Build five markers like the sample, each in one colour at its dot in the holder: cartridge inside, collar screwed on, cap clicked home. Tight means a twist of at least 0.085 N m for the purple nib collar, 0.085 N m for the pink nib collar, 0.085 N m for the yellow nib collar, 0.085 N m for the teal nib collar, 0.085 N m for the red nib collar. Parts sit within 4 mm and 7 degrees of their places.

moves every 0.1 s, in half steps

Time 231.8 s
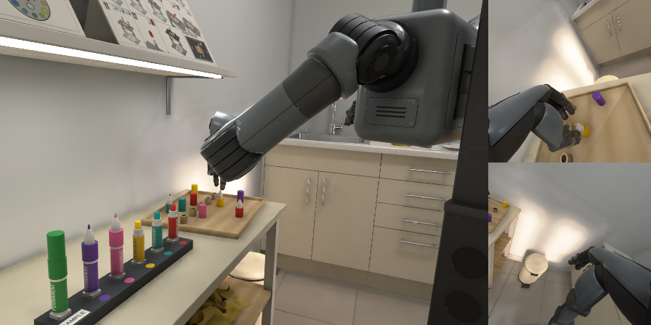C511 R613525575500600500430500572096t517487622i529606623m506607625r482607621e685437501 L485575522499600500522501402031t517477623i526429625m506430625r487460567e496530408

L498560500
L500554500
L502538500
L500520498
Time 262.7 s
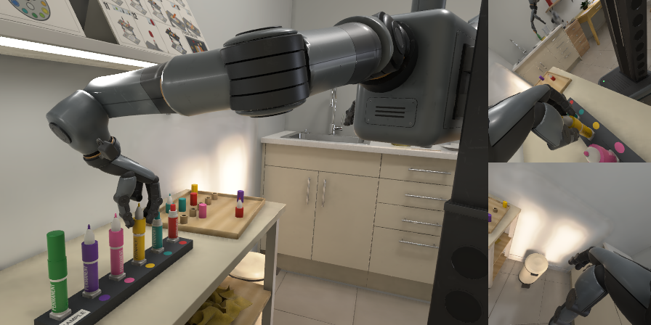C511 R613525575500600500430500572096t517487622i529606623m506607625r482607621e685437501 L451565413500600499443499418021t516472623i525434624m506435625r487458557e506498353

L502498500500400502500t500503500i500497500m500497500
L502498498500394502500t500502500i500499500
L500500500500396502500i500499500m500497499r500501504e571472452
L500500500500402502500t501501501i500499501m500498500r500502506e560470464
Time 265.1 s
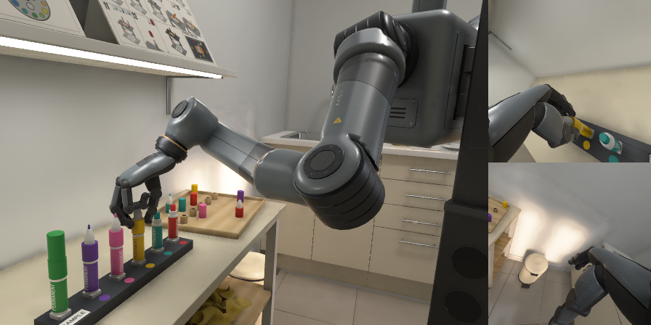C511 R613525575500600500430500572096t517487622i529606623m506607625r482607621e685437501 L451565414500600500589501546019t517471624i525436625m506436625r487460566e531531356

L500500500500532500500t502482494i499509497m500508496e514472471
L500500500500564500500r500500497
L502500498500586500500t502483495i499510497m500508497r500500497
L502500498500600500500t501484495r500500497
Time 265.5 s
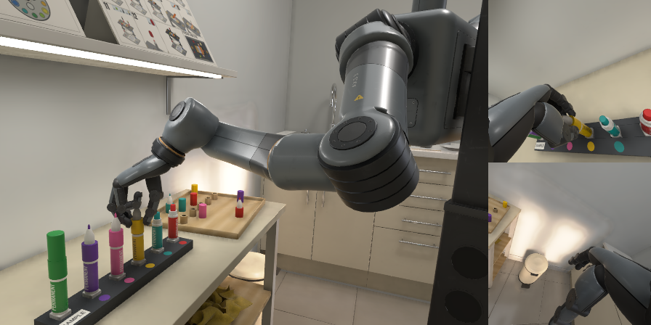C511 R613525575500600500430500572096t517487622i529606623m506607625r482607621e685437501 L451565414500600499600500497016t517469623i525436624m506437624r487460562e536522347

L502500500502606500500r500500497e514408445
L502500500502606500500r500500497
L500500498502596498500
L500500498502586498500r500499498
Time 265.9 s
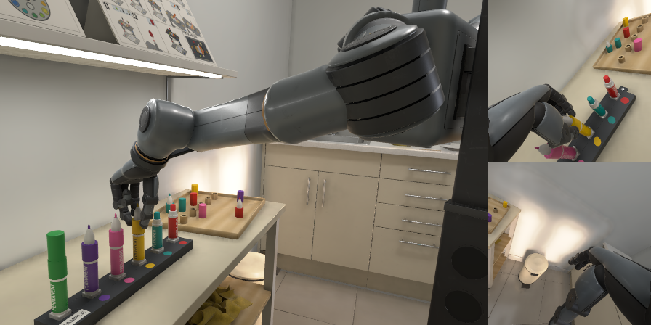C511 R613525575500600500430500572096t517487622i529606623m506607625r482607621e685437501 L451565414500600499570499429016t517469623i525437624m506437624r487460559e534500338

L500500498500582500500e450426503
L498500498500578500500e461488514
L498500500502578498500i499509498r500499499e467532520
L500500502502588498500
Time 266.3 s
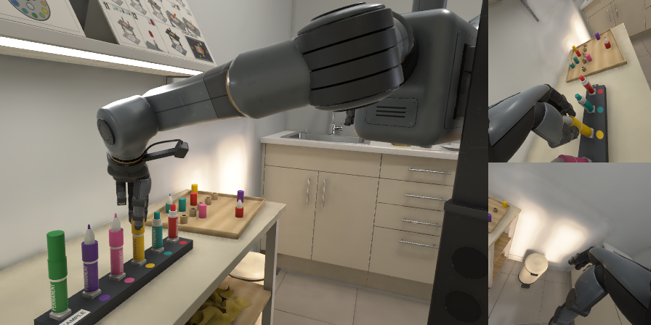C511 R613525575500600500430500572096t517487622i529606623m506607625r482607621e685437501 L451565413499600499518499402016t517469623i525437625m506437624r487458557e525495340

L502500500500600498500
L500500500500606498500t501485496m500507498r500499499
L498500500500606498500t501486496i499508497m500506498
L498500500500596498500t501487496
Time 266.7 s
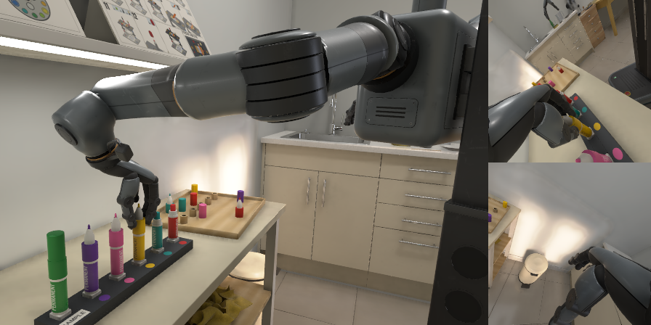C511 R613525575500600500430500572096t517487622i529606623m506607625r482607621e685437501 L451565413499600500444499417016t517470623i525437624m506437624r486457556e510499350

L500500500500582498500t501488496i500507498m500505498
L500500500500552498500
L500500500498522500500t501486496
Lt501485496i499508498m500506498
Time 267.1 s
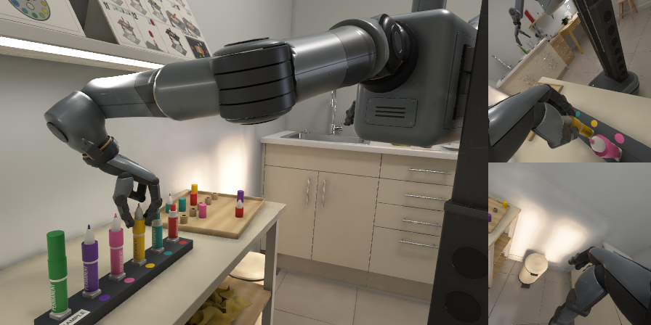C511 R613525575500600500430500572096t517487622i529606623m506607625r482607621e685437501 L451565413499600500421499439016t517470623i525437625m506437624r486457556e503500357

Lm500507498
Lt501486496m500506498
L500498500t500494498i500504499m500503499
Lt500501500i500499500m500500499
L500498500500476500500t500501500m500499500e509486487
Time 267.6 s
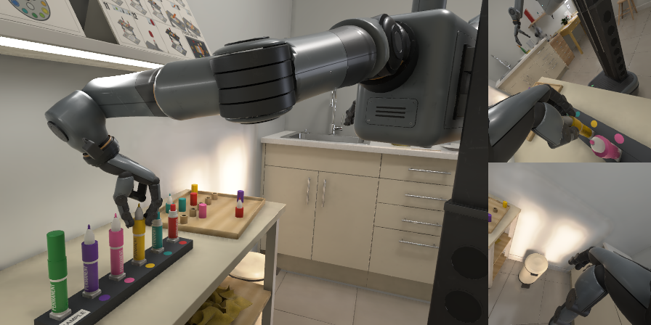C511 R613525575500600500430500572096t517487622i529606623m506607625r482607621e685437501 L451565413499600500421499439018t517471623i525436625m506436624r486457556e503500357

L500498500500444500500t500501500i500498500m500498500
L502498498500420500500t500502500i500498500m500498500
L502500498500404500500t500503500i500496500m500496500
L502500500500396502500t500503500
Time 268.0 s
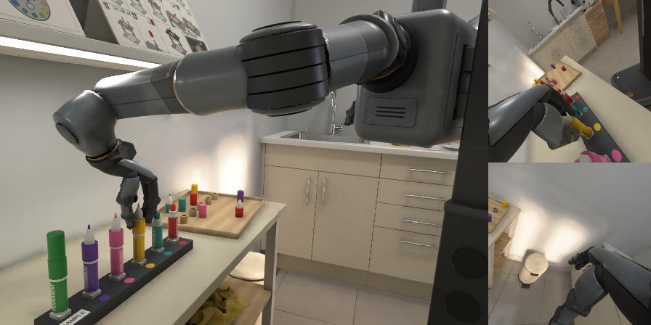C511 R613525575500600500430500572096t517487622i529606623m506607625r482607621e685437501 L451565413500600499466499406023t517473623i525433625m506433624r486457556e513497347

L500500500500396502500i500497500r500501503
L500498500500400502500m500499500r500502506
L502500502500406502500m500499500r500502507e566510472
L502500504502410502500t500501500r500501506e569554484
